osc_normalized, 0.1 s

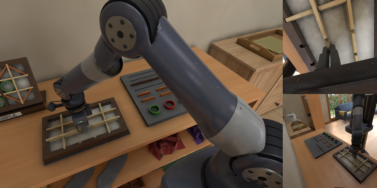R 470 350 40, 1 0 -100, 100 0 1, 6. Base. Camera 6 302 605, 67 -30 -68, -41 -91 0

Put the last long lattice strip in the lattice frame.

[0.004, 0.001, -0.006, 0.000, 0.000, 0.000, 0.99, 0.000, 0.000, 0.000]
